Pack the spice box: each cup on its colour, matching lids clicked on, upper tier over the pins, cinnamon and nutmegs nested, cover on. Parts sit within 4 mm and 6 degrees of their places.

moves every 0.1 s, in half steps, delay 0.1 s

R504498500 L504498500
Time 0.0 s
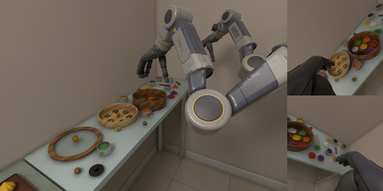C523 R589546480500600500432500574096t515488623i521606624m504606625r487607622l472604602e612543404 L513547404500600500568500426096t515512623i521394624m504394625r487393622l472396602e537546326

hold
R503500501 Li501500500r500511501l500502501
Li502500500m501500500r500542494l502524507
Li502500500m502500500r502563467l506554496
Lr503550448l507560468
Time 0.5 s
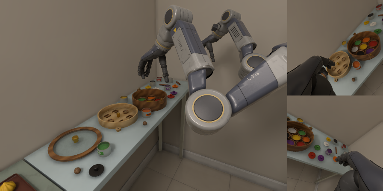C523 R589546480501600500432500574096t515488623i521606624m504606625r487607622l472604602e612543404 L514547404500600500568500426096t515512623i522395624m505394625r487424620l473412608e537546326

Ll505537455
Ll501510465
Ll500500486
Lr500499495l500499494
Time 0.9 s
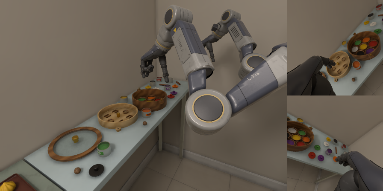C523 R589546480501600500432500574096t515488623i521606624m504606625r487607622l472604602e612543404 L514547404500600500568500426096t515512623i523394624m506394625r490461571l478462564e537546326

hold
Ri501500500r500489501l500498501
Ri502500500m501500500r500458494l502476507
Ri502500500m502500500r502437467l506446496
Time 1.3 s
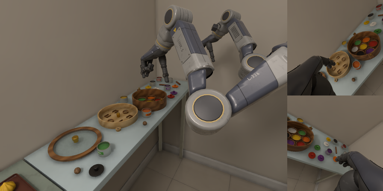C523 R589546480501600500432500574096t515488623i521606624m504606625r487604622l472604603e612543404 L514547404500600500568500426096t515512623i523394624m506394625r490460566l479461560e537546326

Rm502500500r503450448l507440468
Rl505463455
Rr501497480l501490465
Rl500500486
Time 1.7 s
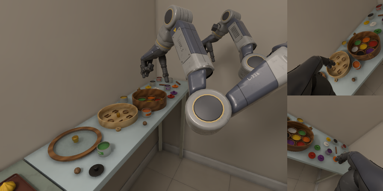C523 R589546480501600500432500574096t515488623i523606624m506606625r490539572l479538570e612543404 L514547404500600500568500426096t515512623i523394624m506394625r490460566l479461560e537546326

Rr500501495l500501494
hold
R501496502501500502500r500500498
R500490504502500503500r500500499
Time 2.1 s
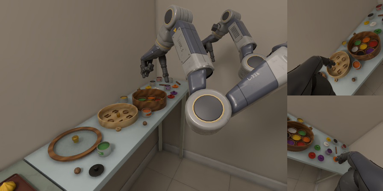C523 R589546480500600500432500574096t515488623i523606624m506606625r490540567l478539560e612543404 L514547404500600500568500426096t515512623i523394624m506394625r490460566l479461560e537546326

R496486509502498508500e501504518
R493482511504496511500e504510523
R492478514506496510500e503510526 L503498501
R490472515507496512500e504506530
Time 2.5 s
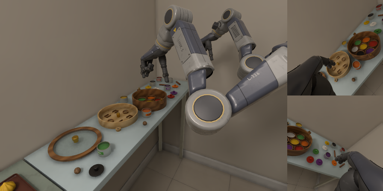C523 R587543482494600503431494572096t515488623i523606624m506606625r490540566l479539560e613544407 L513547404500600500568500426096t515512623i523394624m506394625r490460566l479461560e537546326

R487468517507494517500e506510534
R485464518508492518500e509512539
R485462518508492518500e511514542
R486460515508490518500e513514546
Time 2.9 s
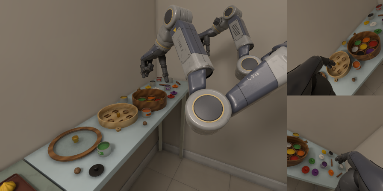C523 R583536486483598508429482568096t515488623i523606624m506606625r490540566l479539560e614546414 L513547404500600500568500426096t515512623i523394624m506394625r490460566l479461560e537546326

R485458511511486519500e517516548
R483458507511484519500e520518551
R483460503508482518500e523514556
R487464498507480517500e529518557
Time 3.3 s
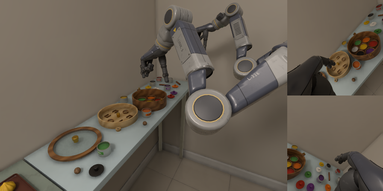C523 R578526489469594513426468559096t515488623i523606624m506606625r490540566l479539560e617549424 L513547404500600500568500426096t515512623i523394624m506394625r490460566l479461560e537546326

R489470493506478515500e533520557
R493474488505476513500e539520558
R498478489507476512500e548522562
R511480498506478510500e556518569
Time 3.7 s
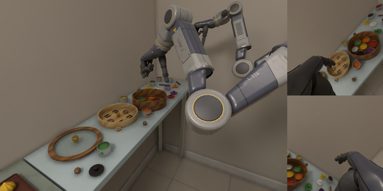C523 R575520487458590511421458544096t515488623i523606624m506606625r490540566l479539560e624553437 L513547404500600500568500426096t515512623i523394624m506394625r490460566l479461560e537546326

R524482509508484509500e565516571
R534486522510492508500e572514567
R541490527508496507500e578512563
R543498526506498503500e583510558
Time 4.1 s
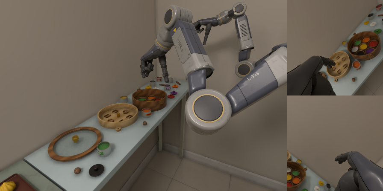C523 R579517490452587513420451533096t515488623i523606624m506606625r490540566l479539560e638556452 L513547404500600500568500426096t515512623i523394624m506394625r490460566l479461560e537546326

R545508522503498501500e588510551
R545516518500496500500e591510542
R549524516499496498500e595508532
R556530516499498494500e598508526
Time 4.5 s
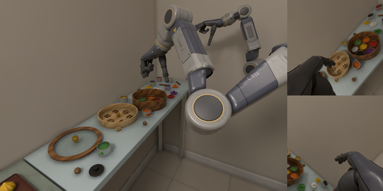C523 R589520495452586514419450530096t515488623i523606624m506606625r490540566l479539560e657559463 L514547404500600500568500426096t515512623i523394624m506394625r490460566l479461560e537546326

R567532519504500491500e597504520
R576534523511502487500e595500512
R582534526517504481500e594496506
R587536526517506478500e592494499
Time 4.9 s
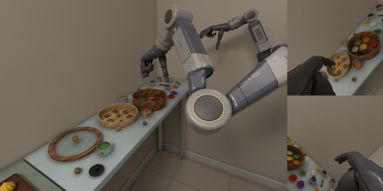C523 R604527500459589519415455528096t515488623i523606624m506606625r490540566l479539560e678560467 L514547404500600500568500426096t515512623i523394624m506394625r490460566l479461560e537546326

R588538520515504478500e591494493
R587542514512504477500e587494486
R584542509509504476500e584492481
R581542504506502478500e578492475
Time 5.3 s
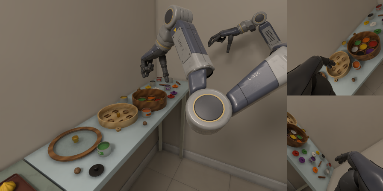C523 R623536504476592530410467527096t515488623i523606624m506606625r490540566l479539560e698559465 L514547404500600500568500426096t515512623i523394624m506394625r490460566l479461560e537546326

R578542499504502479500e573494471
R575542493502502480500e569494467
R570540489501500481500e562494464
R565538488500500484500e557494462
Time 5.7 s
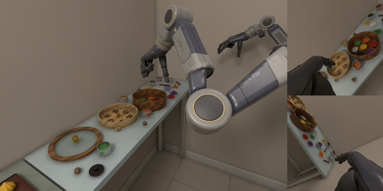C523 R640546504490594533406481528096t515488623i523606624m506606625r490540566l479539560e715558459 L514547404500600500568500426096t515512623i523394624m506394625r490460566l479461560e537546326

R560536484496500486500e551492464
R554534482495500487500e544494465
R550532482496500489500e537496464
R544528481497500490500e533496465
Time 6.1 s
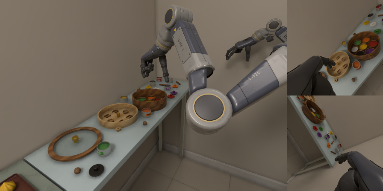C523 R653554501500595531404491528096t515488623i523606624m506606625r490540566l479539560e726557450 L514547404500600500568500426096t515512623i523394624m506394625r490460566l479461560e537546326

R537524481498502492500e527496468
R533522481496500493500e523496473
R528518484494500494500e520494479
R522514487497500495500e515496482
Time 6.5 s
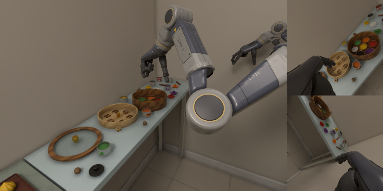C523 R661560497506596528404497528096t515488623i523606624m506606625r490540566l479539560e733557442 L514547404500600500568500426096t515512623i523394624m506394625r490460566l479461560e537546326

R516510488498500497500e510498485
R511506491e506500490
R508504493e504498495
Re502498499
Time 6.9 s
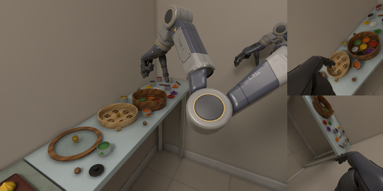C523 R664562495508596527404500529096t515488623i523606624m506606625r490540566l479539560e735556439 L514547404500600500568500426096t515512623i523394624m506394625r490460566l479461560e537546326

hold
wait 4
R502498496
hold
hold
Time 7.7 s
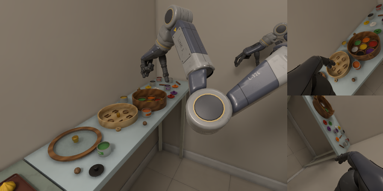C523 R664562495508596527404500529096t515488623i523606624m506606625r490540566l479539560e736556438 L514547404500600500568500426096t515512623i523394624m506394625r490460566l479461560e537546326

hold
B502500501
B508500505
B518501511
R497500502499500498500 B529501517
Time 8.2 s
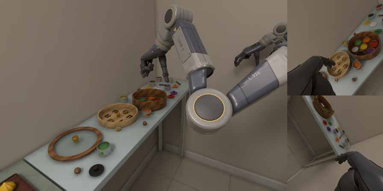C523 R663562495507596527404499528096t515488623i523606624m506606625r490540566l479539560e734556439 L513546404500600500568500427096t515512623i523394624m506394625r490460566l479461560e536546326

B538502522
B545502527
B550503530
B554503533
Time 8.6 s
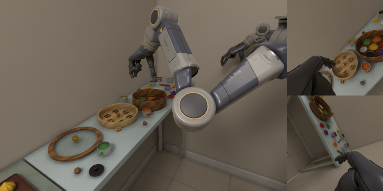C523 R643562507506596527402500522096t515488623i523606624m506606625r490540566l479539560e718556455 L499547406500600500573500431096t515512623i523394624m506394625r490460566l479461560e528546330

B556503534
B556503534
B554503532
B550502530
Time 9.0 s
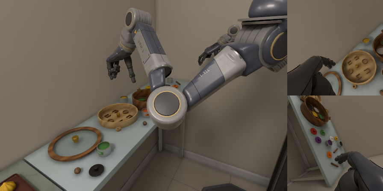C523 R610562521504596527401500512096t515488623i523606624m506606625r490540566l479539560e690556478 L477547406500600500579500439096t515512623i523394624m506394625r490460566l479461560e514546333

B544502526
B536502522
B528501517
B518500512
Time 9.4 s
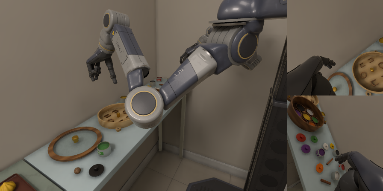C523 R582562531502596527400501504096t515488623i523606624m506606625r490540566l479539560e666556493 L459547405500600500584499446096t515512623i523394624m506394625r490460566l479461560e502546335

B508500505
hold
hold
hold
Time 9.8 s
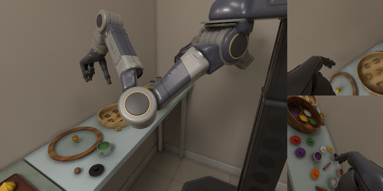C523 R576562532501596527400500502096t515488623i523606624m506606625r490540566l479539560e660556497 L455547404500600500585500447096t515512623i523394624m506394625r490460566l479461560e499546335

hold
hold
hold
hold
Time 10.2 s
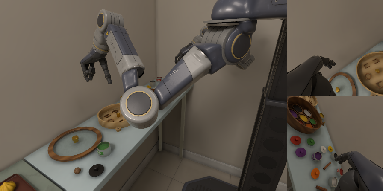C523 R576562532501596528400500502096t515488623i523606624m506606625r490540566l479539560e660556497 L455547404500600500585500447096t515512623i523394624m506394625r490460566l479461560e499546336

hold
R490506515t500506501i500490501m500493500
R474516534500504500500t500512501i500485501m500488500
R457526553497512502500t500513501i500487500m500488500
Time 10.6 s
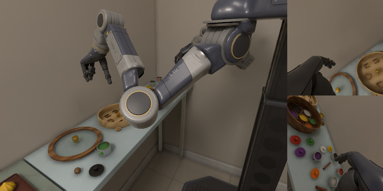C523 R575562534501596528400500502096t515489623i523602625m506605625r490540566l479539560e659556498 L455547404500600500585500447096t515512623i523394624m506394625r490460566l479461560e499546335

R448532565495518503500t500511500i501496500m500489500
R445536569495522503500t500505500i501497500m500495500e455494538
R446536571497524502500i500499500m501500500
R445536572497526502500t500507500i500495500m500498500r500500499l500500499
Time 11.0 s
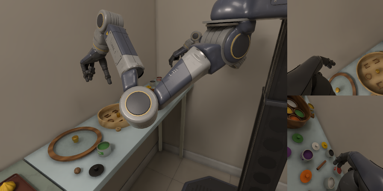C523 R566568545502597524401500511073t515503624i524591625m506591625r490540566l479539560e651555505 L455547405500600500585500447096t515512623i523394624m506394625r490460566l479461560e499546336

R445536572495526503500t500502500i500499500r500501500l501500500
R445538572495526503500t500506500i500497500m500496500
R445538572495528503500t500498500i500501500m500499500r500500501e439486531
R443536573495528503500e437482530
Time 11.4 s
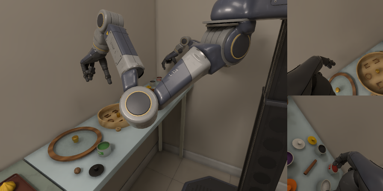C523 R552578563506598518405500532065t515508624i524587625m506588625r490541566l479539560e638554513 L455547404500600500585500447096t515512623i523394624m506394625r490460566l479461560e499546335

R446536573498526504500e430484527
R446540571498524504500e427484522
R449542564498520504500
R464540549499512503500
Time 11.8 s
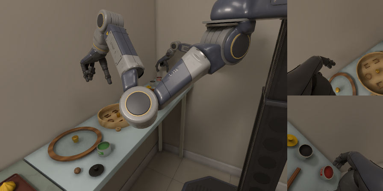C523 R540587578508599513413500550067t515506624i524588625m506588625r490540567l479539560e624550518 L455547404500600500585500447096t515512623i523394624m506394625r490460566l479461560e499546335

R479532531501506502500
R490516515
hold
hold
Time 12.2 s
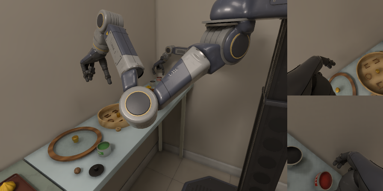C523 R534594586508599511416500555067t515506624i524588625m506588625r490540567l479539560e614549520 L455547404500600500585500447096t515512623i523394624m506394625r490460566l479461560e499546335

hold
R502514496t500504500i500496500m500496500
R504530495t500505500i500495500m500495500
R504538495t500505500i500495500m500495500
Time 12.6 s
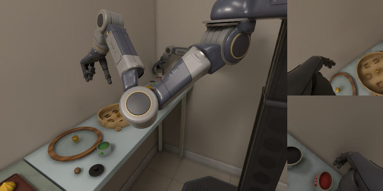C523 R534595586507599512416500555066t515506624i524587625m506587625r490540567l479539560e614549519 L455547404500600500585500447096t515512623i523394624m506394625r490460566l479461560e499546335

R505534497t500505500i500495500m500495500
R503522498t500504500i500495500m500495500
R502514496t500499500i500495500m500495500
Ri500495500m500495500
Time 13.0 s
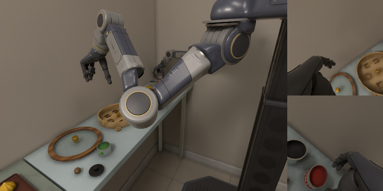C523 R535602585507599512416500555052t515513624i524580625m506580625r490540567l479539560e614552518 L455547404500600500585500447096t515512623i523394624m506394625r490460566l479461560e499546335

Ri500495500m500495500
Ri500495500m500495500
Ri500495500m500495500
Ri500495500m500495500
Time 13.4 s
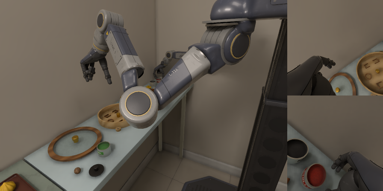C523 R535603585507599512416500555048t515510624i524574625m506574625r490540567l479539560e614553517 L455547404500600500585500447096t515512623i523394624m506394625r490460566l479461560e499546335

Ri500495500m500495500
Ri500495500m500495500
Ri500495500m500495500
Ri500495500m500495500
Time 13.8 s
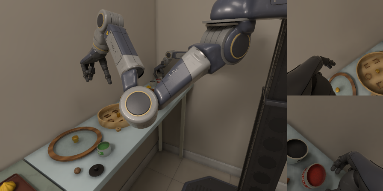C523 R535603585507599512416500555042t515510624i524567625m506568625r490540567l479539560e614553517 L455547404500600500585500447096t515512623i523394624m506394625r490460566l479461560e499546335

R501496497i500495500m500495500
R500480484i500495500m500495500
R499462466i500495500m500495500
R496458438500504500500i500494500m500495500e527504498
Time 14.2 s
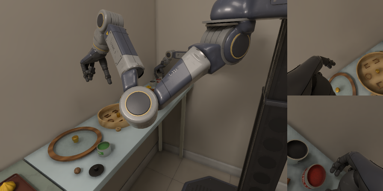C523 R534601584507599512416499555036t515510624i524561626m506561626r490540567l479539560e615553517 L455547404500600500585500447096t515512623i523394624m506394625r490460566l479461560e499546335

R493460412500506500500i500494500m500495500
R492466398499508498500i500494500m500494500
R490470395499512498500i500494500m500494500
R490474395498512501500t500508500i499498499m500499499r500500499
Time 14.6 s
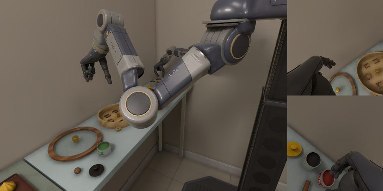C523 R533593567508599512419499558029t515510624i524554626m506555626r490540567l479539560e621556515 L455547404500600500585500447096t515512623i523394624m506394625r490460566l479461560e499546335

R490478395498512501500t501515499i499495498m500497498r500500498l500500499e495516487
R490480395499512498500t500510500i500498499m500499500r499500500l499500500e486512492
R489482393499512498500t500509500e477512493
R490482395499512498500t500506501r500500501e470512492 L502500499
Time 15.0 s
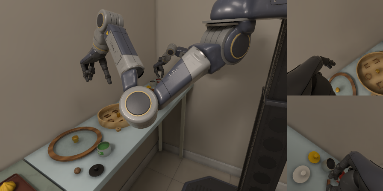C523 R530588545509599511424499565011t515522624i522545624m506551625r490540565l479539559e621560512 L455547404500600500585500447096t515512623i523394624m506394625r490460566l479461560e499546335

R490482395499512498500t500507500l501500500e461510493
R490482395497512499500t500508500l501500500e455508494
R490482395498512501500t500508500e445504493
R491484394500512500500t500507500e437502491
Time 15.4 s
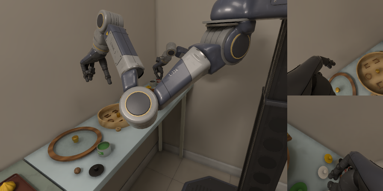C523 R528584522510599510431500572004t515530625i523546624m506551625r490540566l479539560e613563510 L455547404500600500585500447096t515512623i523394624m506394625r490460566l479461560e499546335

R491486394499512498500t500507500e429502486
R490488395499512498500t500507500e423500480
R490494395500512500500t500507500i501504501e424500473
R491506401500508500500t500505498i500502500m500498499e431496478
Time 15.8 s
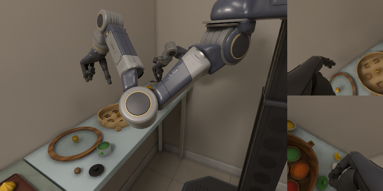C523 R525581499511599509438500578000t515537625i523547624m506551625r490540566l479539560e599563507 L455547404500600500585500447096t515512623i523394624m506394625r490460566l479461560e499546335

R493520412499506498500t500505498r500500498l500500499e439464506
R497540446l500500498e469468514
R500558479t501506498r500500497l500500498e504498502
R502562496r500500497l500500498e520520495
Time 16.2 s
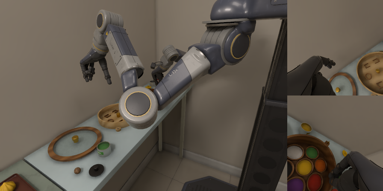C523 R523585481511599509442499581000t515538625i523547625m506550625r490540565l479539559e587559506 L455547404500600500585500447096t515512623i523394624m506394625r490460566l479461560e499546335

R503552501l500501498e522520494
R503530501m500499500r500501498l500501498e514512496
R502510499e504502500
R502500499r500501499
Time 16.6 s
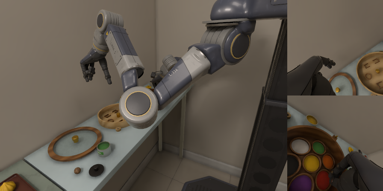C523 R523596480512599508442500581000t515539624i523547625m506550625r490540562l478540556e591562504 L455547404500600500585500447096t515512623i523394624m506394625r490460566l479461560e499546335

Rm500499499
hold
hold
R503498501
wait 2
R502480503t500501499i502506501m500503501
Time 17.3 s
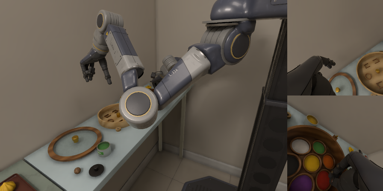C523 R523596480512599508442500581000t515539624i523547625m506549624r490541561l478540555e591562505 L455547404500600500585500447096t515512623i523394624m506394625r490460566l479461560e499546335

R504462511t500487501i503519503m501517503r500500502l501500501
R508460537t500472501i502535502m501531502r500498503l501499503
R509468567t500468500i503536500m500531500r500498503
R510478589498496501500t500479499i499523497m499522498r500500502l500499503e552480537
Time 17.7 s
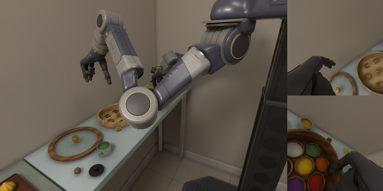C523 R524589486512599508442500581036t515520626i525571629m507572627r490540563l479540557e591560507 L455547404500600500585500447096t515512623i523394624m506394625r490460566l479461560e499546335

R512488600500494500500i498511498r500500502e563478537
R512494604501494502500i498504499e566482529
R512498604501494502500r500500501e563486521
R513500601500494500500e556488516
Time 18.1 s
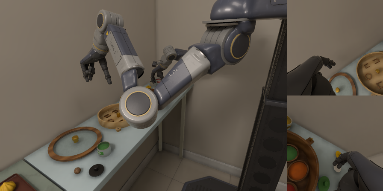C523 R526587508511599508439500579067t515506624i524588626m506588625r490540566l479539560e604556514 L455547404500600500585500447096t515512623i523394624m506394625r490460566l479461560e499546335

R513502601500494500500e549486513
R511504602501494502500e543486510
R511504602501494502500e535486508
R513502601e528484509
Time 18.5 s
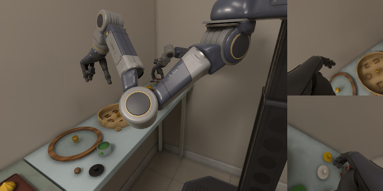C523 R528588527511599509435500576067t515506624i524588626m506588625r490540566l479539560e616553517 L455547404500600500585500447096t515512623i523394624m506394625r490460566l479461560e499546335

R513502601501496502500e521482508
R510502601501494502500e514482508
R510506601501494502500e505484509
R512508600501494502500e499484510
